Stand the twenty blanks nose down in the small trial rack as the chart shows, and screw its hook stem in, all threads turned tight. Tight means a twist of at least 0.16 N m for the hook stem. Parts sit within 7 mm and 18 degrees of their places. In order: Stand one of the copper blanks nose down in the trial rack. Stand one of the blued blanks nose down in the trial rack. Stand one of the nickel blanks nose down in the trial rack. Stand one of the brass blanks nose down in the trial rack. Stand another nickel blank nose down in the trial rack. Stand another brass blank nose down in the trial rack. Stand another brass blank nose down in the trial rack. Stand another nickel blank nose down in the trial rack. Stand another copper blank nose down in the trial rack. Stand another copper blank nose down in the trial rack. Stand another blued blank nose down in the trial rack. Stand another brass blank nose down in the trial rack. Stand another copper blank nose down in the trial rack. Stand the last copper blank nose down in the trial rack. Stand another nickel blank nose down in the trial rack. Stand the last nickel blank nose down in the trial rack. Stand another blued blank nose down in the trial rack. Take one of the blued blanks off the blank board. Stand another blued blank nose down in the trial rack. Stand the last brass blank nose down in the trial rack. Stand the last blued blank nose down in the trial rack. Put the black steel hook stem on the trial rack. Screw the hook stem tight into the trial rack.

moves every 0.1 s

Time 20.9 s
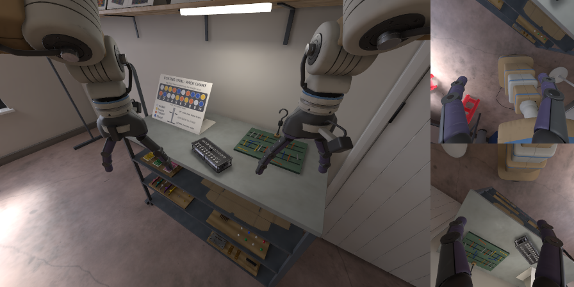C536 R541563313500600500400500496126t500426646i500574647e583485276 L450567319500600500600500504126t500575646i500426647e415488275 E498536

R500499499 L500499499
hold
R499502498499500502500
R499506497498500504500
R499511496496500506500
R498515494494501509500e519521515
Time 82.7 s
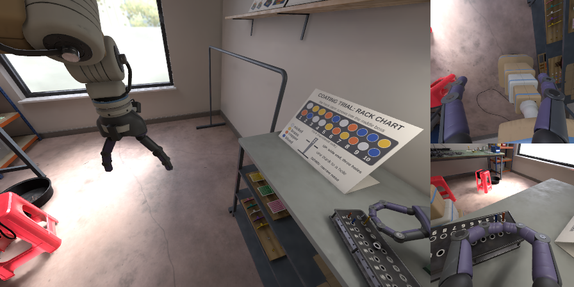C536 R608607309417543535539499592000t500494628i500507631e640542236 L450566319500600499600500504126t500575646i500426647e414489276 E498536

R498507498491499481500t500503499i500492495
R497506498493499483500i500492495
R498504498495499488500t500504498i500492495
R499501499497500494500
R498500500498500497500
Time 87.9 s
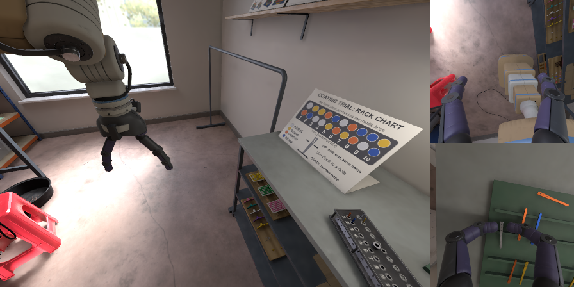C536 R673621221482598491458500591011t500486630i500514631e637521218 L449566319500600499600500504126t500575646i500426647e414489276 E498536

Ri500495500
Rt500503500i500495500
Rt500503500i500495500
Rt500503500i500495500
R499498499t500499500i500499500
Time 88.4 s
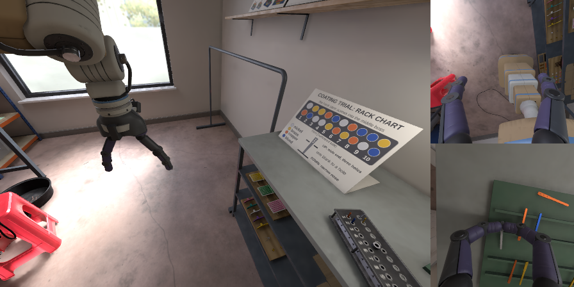C536 R673621221482598491458500591000t500491631i500508632e637521218 L449566319500600499600500504126t500575646i500426647e414489276 E498536

R499495499t500501498i500496497
R498491500t500503497i500494495
R497487501t500505497i500492495
R493485506500501502500
R486482513501503504500
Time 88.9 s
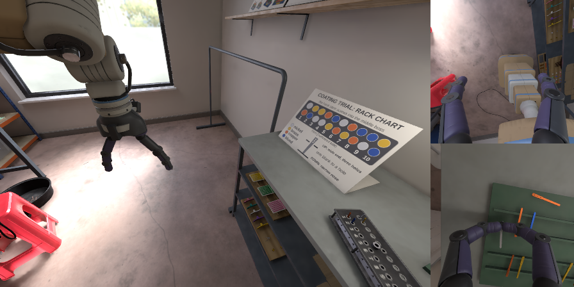C536 R672616222481598491458500591000t500491630i500507631e636518218 L449566319500600500600500504126t500575646i500426647e414489276 E498536

R478481523502505507500
R472480530502506509500t500506497
R466479536502508511500
R462479540502508513500
R461479542502508514500
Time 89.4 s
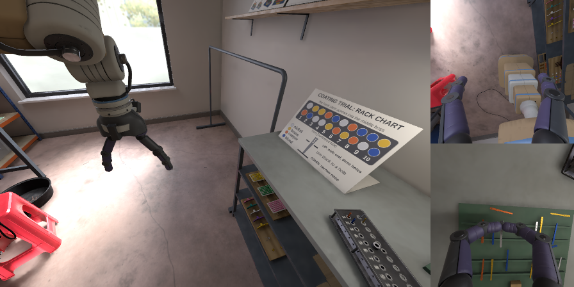C536 R657606239465594497470492595000t500491630i500507631e635514220 L449566319500600499600500504126t500575646i500426647e414489276 E498536

R460481543502508514500e501497512
R459482544501509514500e500495513
R459483543501509514500e502500512
R459484543501508515500e503505511
R460486544501508516500e505512510
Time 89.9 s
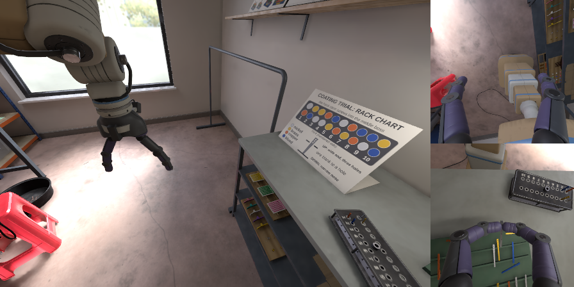C536 R635597263444583505487486598000t500491631i500507631e635513225 L450567319500600500600500504126t500575646i500426647e414489276 E498536

R459488545500509516500
R459489544500509517500
R457491545499509519500e509529512
R458494546499509520500e508534515
R460500544498509522500
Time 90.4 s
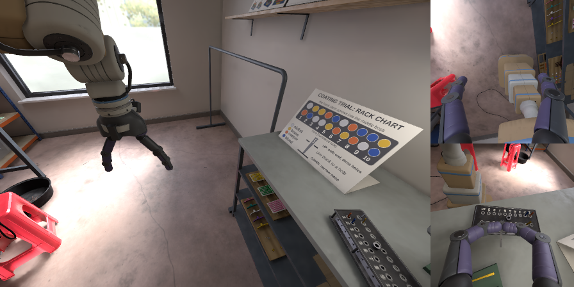C536 R613592287422562513507488599000t500491631i500507631e639526230 L450566319500600500600500504126t500575646i500426647e414489276 E498536

R461505543497509524500
R465511537497508523500
R472514529497507520500
R481513517498505514500
R490509507
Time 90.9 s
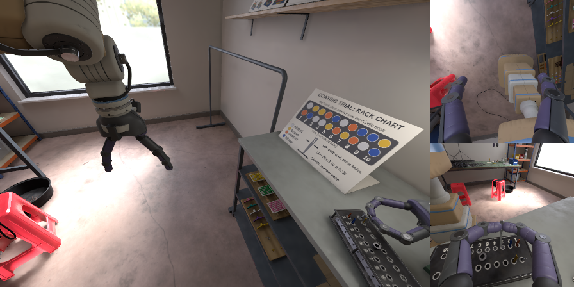C536 R596597304407531520521500598000t500491631i500507631e640541238 L450566319500600500600500504126t500575646i500426647e414489275 E498536

R496505502
R498503500
hold
hold
hold
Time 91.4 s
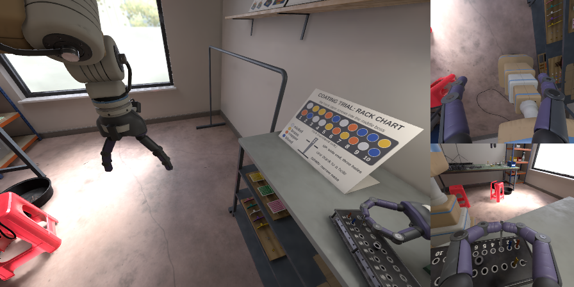C536 R595599305407530521522500598000t500491631i500507631e640542238 L450566319500600499600500504126t500575646i500426647e414489276 E498536

hold
R498502500500501501500
R497505500
R498506500
R499507500
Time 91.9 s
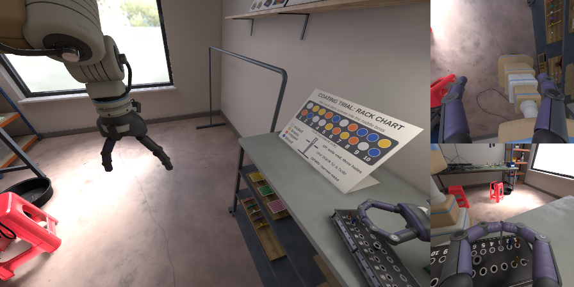C536 R595601305407529522523500597000t500491631i500507631e640543239 L450566319500600499600500504126t500575646i500426647e414489276 E498536

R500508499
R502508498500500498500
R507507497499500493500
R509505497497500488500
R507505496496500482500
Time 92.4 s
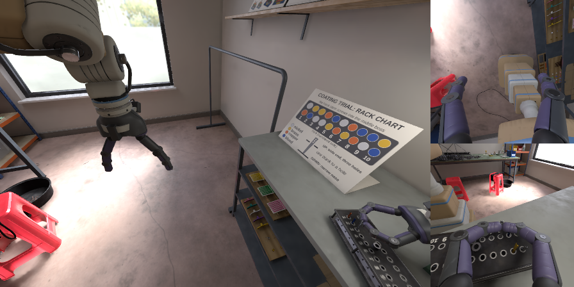C536 R598606305411541521523500597000t500491631i500507631e640544240 L450566319500600499600500504126t500575646i500426647e414489276 E498536

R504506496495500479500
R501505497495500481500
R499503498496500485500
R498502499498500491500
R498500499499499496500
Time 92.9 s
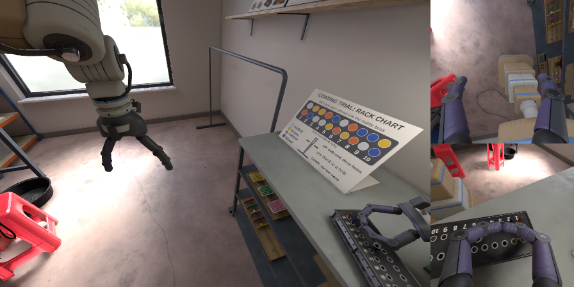C536 R600610304425563518524500597000t500491631i500507631e640541239 L450566319500600499600500504126t500575646i500426647e414489276 E498536

R498499499
hold
hold
Rt500504497i500494497
Rt500501499i500498499
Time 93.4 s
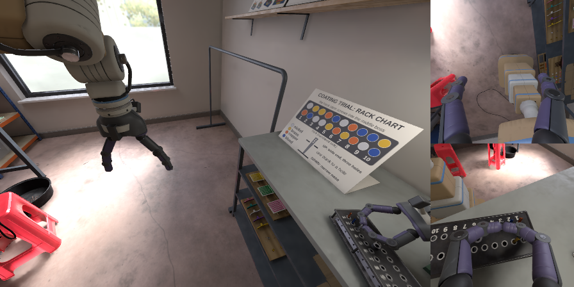C536 R599610304425564517523500597000t500491631i500507631e640541239 L450566319500600499600500504126t500575646i500426647e414489276 E498536

Rt500499500i500501500
Rt500497500i500503500
Rt500494500i500506500
Ri500507500
hold
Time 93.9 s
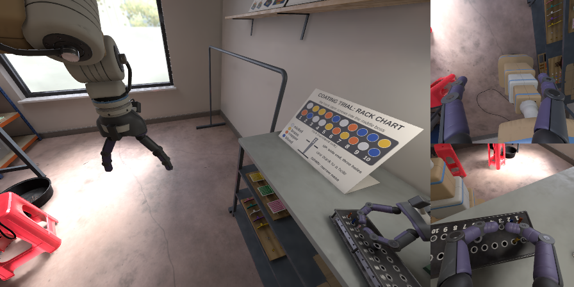C536 R599610304425564517523500597011t500485631i500513631e640542239 L450566319500600499600500504126t500575646i500426647e414489276 E498536

hold
hold
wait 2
R500495498
R501491496500500499500
R503486489501499496500
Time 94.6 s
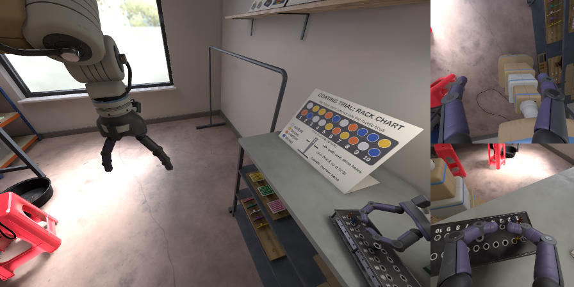C536 R600608303426565517523500597013t500485630i500515631e640541239 L450566319500600499600500504126t500575646i500426647e414489275 E498536

R507482479502497492500
R513482464502494486500
R518484453502492481500
R526488449502490477500
R534493448501488475500
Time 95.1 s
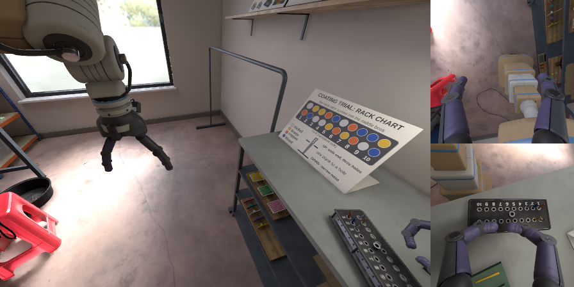C536 R611601283448585513508490599013t500485630i500515631e639529222 L450566319500600499600500504126t500575646i500426647e414489276 E498536

R541502453500486474500e490471478
R547509459499486474500e489468487
R551516468498486475500
R551520476497487477500
R546523483497489480500
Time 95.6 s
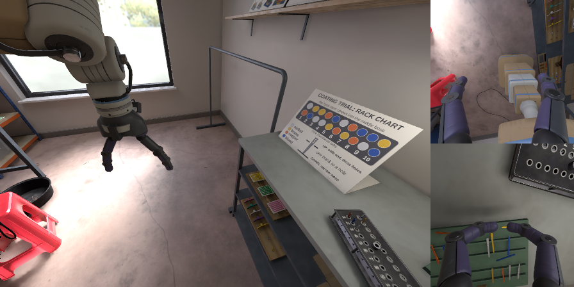C536 R638609265487599503480494598013t500485630i500515631e635517214 L450567319500600499600500504126t500575646i500426647e415489276 E498536

R538522489497491484500
R524516494498494489500
R513510496499497494500
R505504498500499497500
R502501499
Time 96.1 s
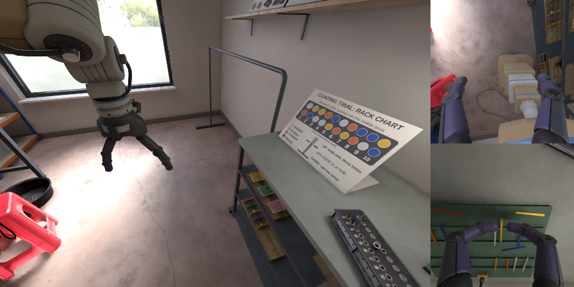C536 R648616263500600500472500596013t500485630i500515631e636518217 L450567319500600500600500504126t500575646i500426647e414489276 E498536

hold
hold
hold
R499502499500506500500
R500505500500511500500
R501508500500512499500
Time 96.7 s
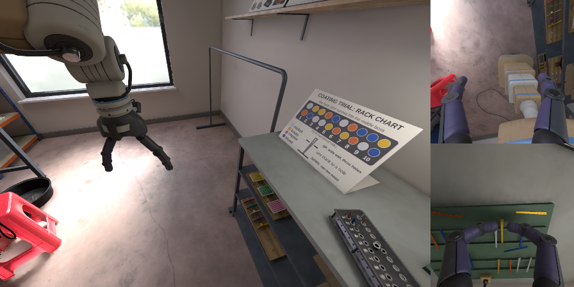C536 R648618263500600500480500598013t500485630i500515631e636519218 L450567319500600499600500504126t500575646i500426647e414489276 E498536

R502510499500511499500
R501508499
R499505499500502500500
R499501499
hold
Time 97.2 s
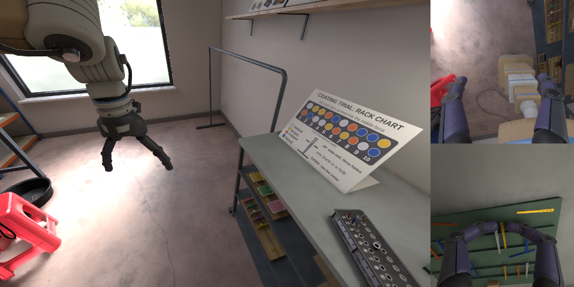C536 R649622263500600500490500600013t500485630i500515631e637521219 L450567319500600499600500504126t500575646i500426647e414489276 E498536

hold
R499499499
Rt500507500i500494500
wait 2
Rt500504499i500494499
R499498499t500504500i500494500
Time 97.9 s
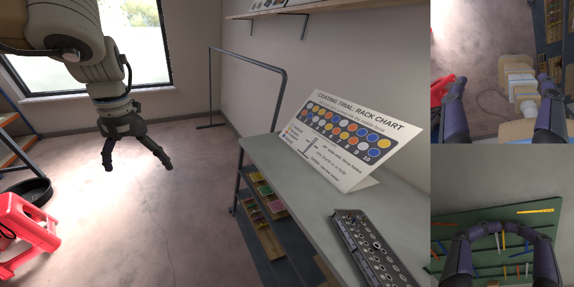C536 R649622263500600500490500599000t500492630i500509631e637521219 L450567319500600499600500504126t500575646i500426647e414489276 E498536

R499496499t500499499i500499499
R499493499t500501497i500496496
R499489500500501501500t500503496i500493494
R498485500501502503500t500505497i500493495
R495479504503503508500
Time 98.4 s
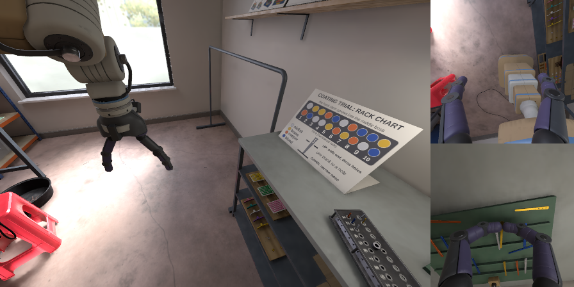C536 R649618263499600500491500600000t500491630i500508630e636520218 L450567319500600499600500504126t500575646i500426647e414489276 E498536

R491475508505505514500i500492496
R485472513507508521500
R480471519508510525500
R474472525508510528500
R470476528507510529500
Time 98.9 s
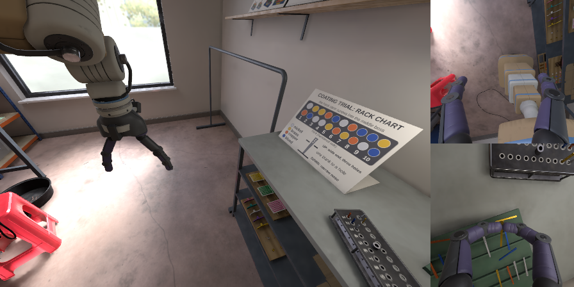C536 R640604272463592515508488599000t500491630i500508631e637520218 L450567319500600500600500504126t500575646i500426647e414489276 E498536

R466479533506510530500
R463482535505509530500
R461487537505508530500
R459491539504507530500
R460496538503506529500
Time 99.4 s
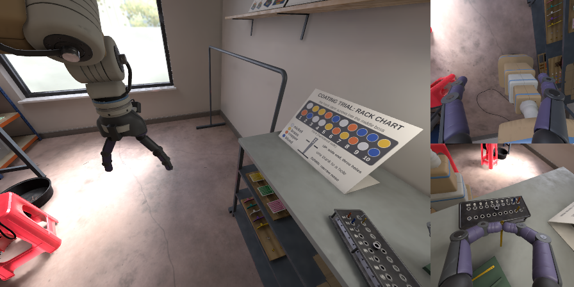C536 R619595292425559530531491595000t500491630i500508631e640532225 L450567319500600500600500504126t500575646i500426647e414489276 E498536

R462500535503505527500
R468504528502504522500
R476507519502503515500
R484507510501502508500
R492505503
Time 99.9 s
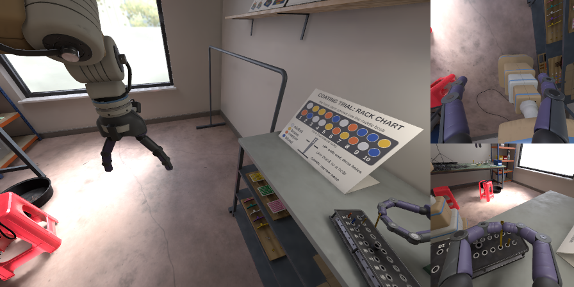C536 R605597305411530535537500593000t500491630i500508631e640542230 L450567319500600499600500504126t500575646i500426647e414489276 E498536

R496502500
R498500499501501500500
hold
hold
hold
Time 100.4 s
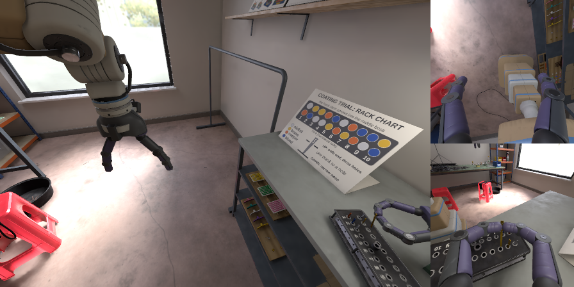C536 R604599306412530536538500593000t500491630i500508631e640543230 L450567319500600499600500504126t500575646i500426647e414489276 E498536

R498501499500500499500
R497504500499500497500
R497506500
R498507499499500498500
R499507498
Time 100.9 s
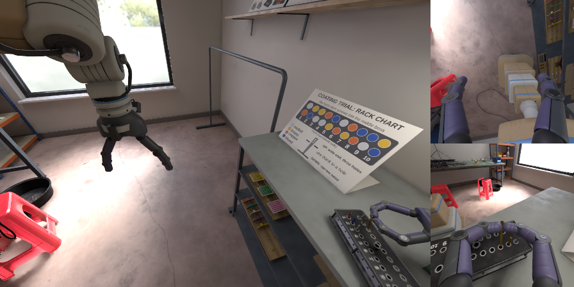C536 R603602306413533536538500593000t500491630i500508631e640543232 L450567319500600499600500504126t500575646i500426647e414489276 E498536

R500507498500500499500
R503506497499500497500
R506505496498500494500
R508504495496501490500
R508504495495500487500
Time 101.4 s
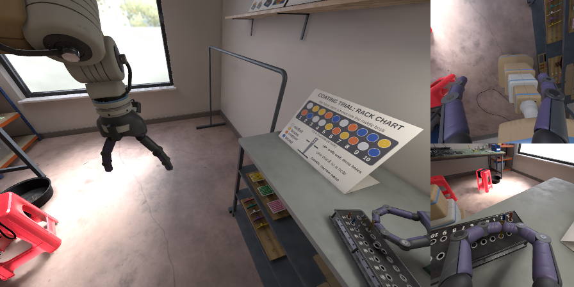C536 R606606305417544535539500592000t500491630i500508631e640542232 L450567319500600499600500504126t500575646i500426647e414489276 E498536

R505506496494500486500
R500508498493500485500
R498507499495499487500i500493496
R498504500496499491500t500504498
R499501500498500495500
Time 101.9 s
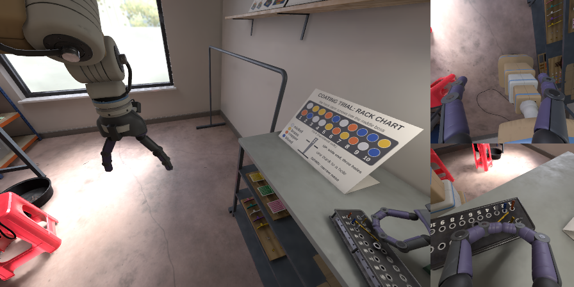C536 R608611304428563529538500592000t500493629i500505630e640541232 L450567319500600499600500504126t500575646i500426647e414489276 E498536

R499500499499500498500i500493496
Rt500504498
hold
Rt500503499i500496498
Rt500501500i500499500
R499497499t500500499i500499499
R499495499t500498500i500502500
R499492499501499499500t500494500i500506500
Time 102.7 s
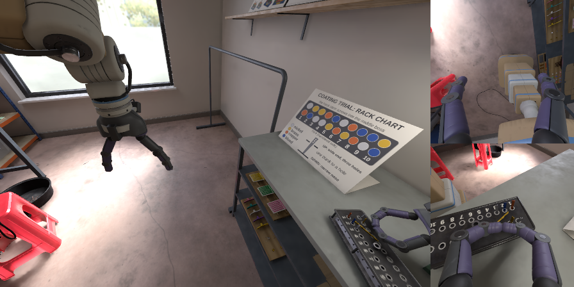C536 R608611304429564529538500592000t500492629i500507630e640541232 L450567319500600499600500504126t500575646i500426647e414489276 E498536

R499487500504495495500t500492501i500509501
R499482501509489490500
R496482502514481483500i500504500
R494484504518474478500
R493487504519468475500
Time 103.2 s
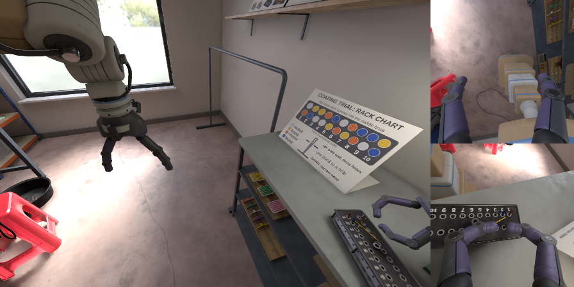C536 R607603305438574525510475596014t500484630i500515631e640539233 L450567319500600499600500504126t500575646i500426647e414489276 E498536

R494490503518466475500t500501500
R494493502517463475500
R494496500515463477500
R495498499511467480500
R497500499508471484500
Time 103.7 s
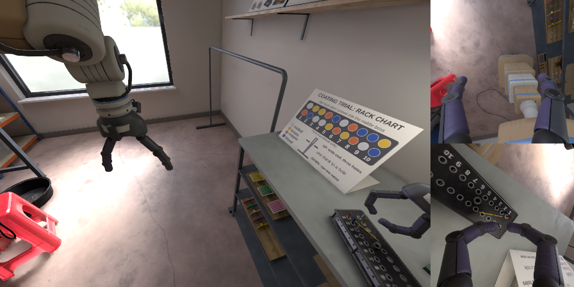C536 R605602306459590516439460568013t500485630i500515630e640539242 L450567319500600499600500504126t500575646i500426647e414489276 E498536

R497501498506474486500e497495517 Le502501501
R496501498505474487500
R498500497505473486500
R498502496503472486500
R497503496503468486500
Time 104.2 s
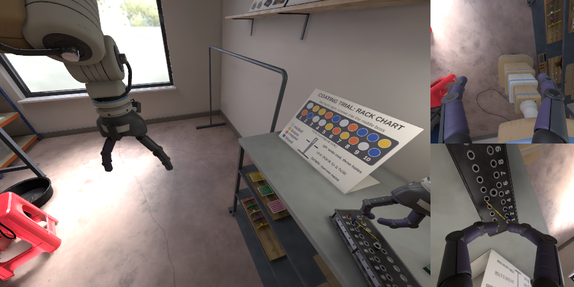C536 R605603305476597509407475525013t500485630i500515630e638535249 L450566319500600500600500504126t500575646i500426647e414489275 E498536

R497505494502461484500
R498506492500461484500
R499506493498466486500
R499505494498475490500e492488516
R499504496499486495500e495493509
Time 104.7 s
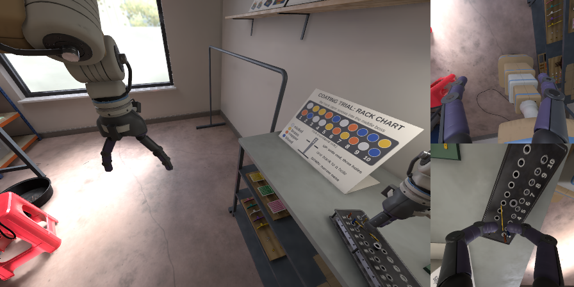C536 R605607302499600501407499464013t500485630i500515630e634528258 L450566319500600499600500504126t500575646i500426647e415489275 E498536

R499502498500494498500
hold
hold
hold
R500501498500500500500
R501504497
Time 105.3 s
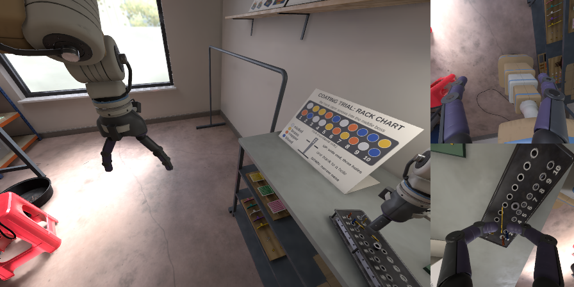C536 R605609302500600500409500459013t500485630i500515630e634527259 L450566319500600499600500504126t500575646i500426647e415489275 E498536

R502507496499499500500
R502509495
R501509496
R500508497
R500506499
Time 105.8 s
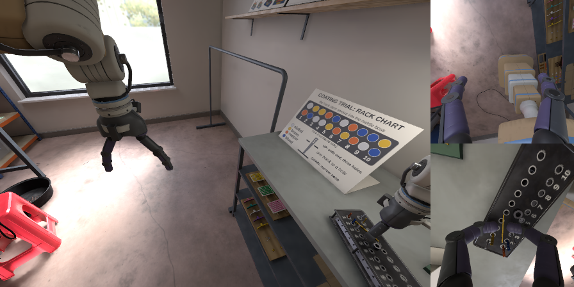C536 R607614300500600499409500458013t500485630i500515630e634529259 L450566319500600499600500504126t500575646i500426647e414489275 E498536

R499504499
R499501499
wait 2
Rt500499500
Rt500504500i500495500
hold
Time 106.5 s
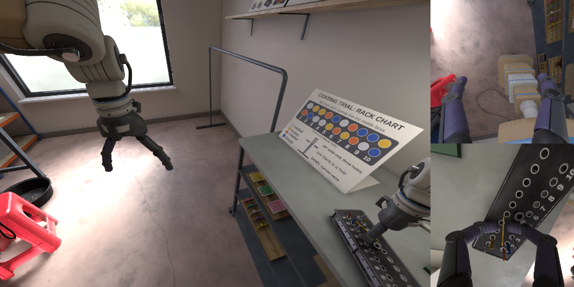C536 R607615300500600499409500458012t500486630i500514630e634530259 L450566319500600499600500504126t500575646i500426647e415489275 E498536

Rt500504500i500495500
Rt500504500i500495500
Ri500495500
Rt500503500i500495500
Rt500504500
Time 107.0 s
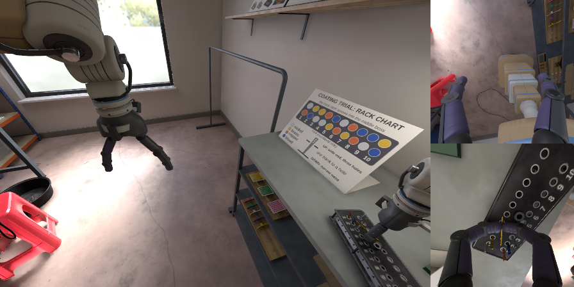C536 R607615300500600499409500458000t500492630i500507631e634530259 L450566319500600499600500504126t500575646i500426647e415489275 E498536

Rt500500499i500498499
Rt500501498i500495497
hold
Rt500503499i500495497
hold
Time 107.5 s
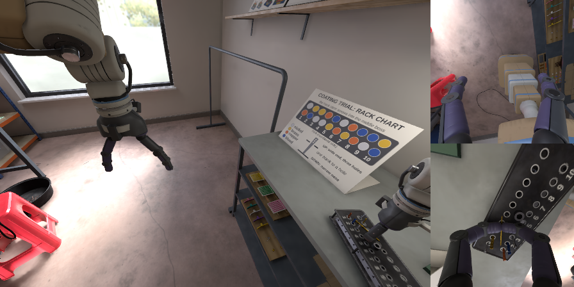C536 R607615300500600499409500458000t500492629i500506630e634530259 L450566319500600499600500504126t500575646i500426647e415489275 E498536

R499498499
R499496499t500504498i500494497
R499493499
R499489499t500505497i500492495
R499488499
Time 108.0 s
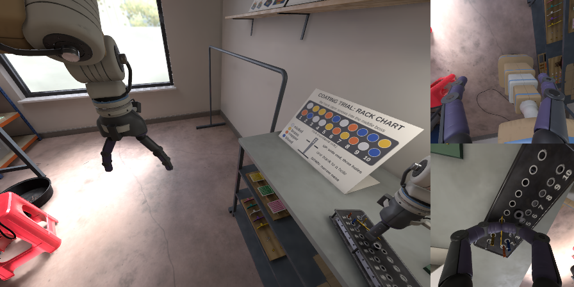C536 R607613300500600500409500458000t500492630i500506630e634529258 L450566319500600499600500504126t500575646i500426647e414489275 E498536

R499487498
R499489499
R499492499
R499494499
hold
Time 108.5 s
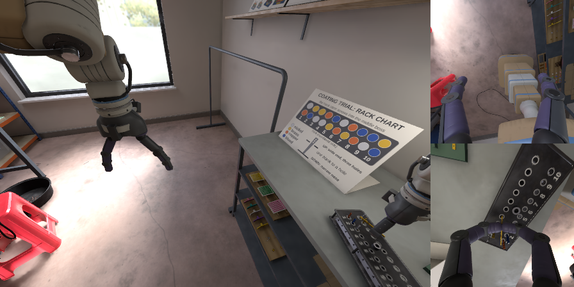C536 R607609300500600500409500458000t500492630i500506630e634528258 L450566319500600499600500504126t500575646i500426647e415489275 E498536

hold
hold
R499497499504500503500
R500495498508500507500
R501492497514500512500
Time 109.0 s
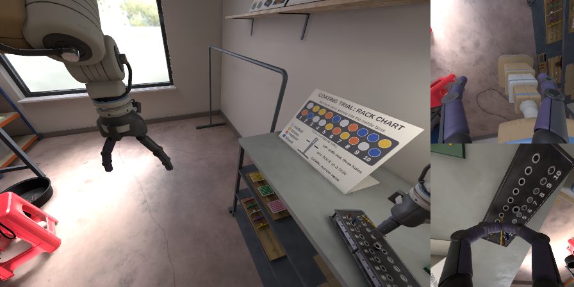C536 R607607300493599508409497458000t500492630i500506630e637531252 L450566319500600499600500504126t500575646i500426647e415489275 E498536

R500490497519500517500
R500489496522500519500
R502489495522501520500e498543433
R507490489519506519500e491531436
R515491480513512516500e486520440
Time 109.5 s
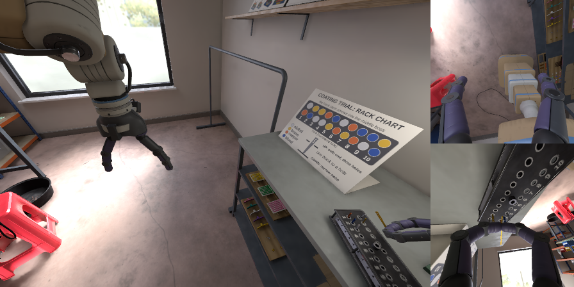C536 R608602298463582543411481459000t500492630i500506630e639552219 L450566319500600499600500504126t500575646i500426647e414489276 E498536

R524492467504520513500e483507443
R532494456495527511500e482488446
R535495451490531510500e482472450
R536495450487532510500e480465459
R538496448487532510500e479469466
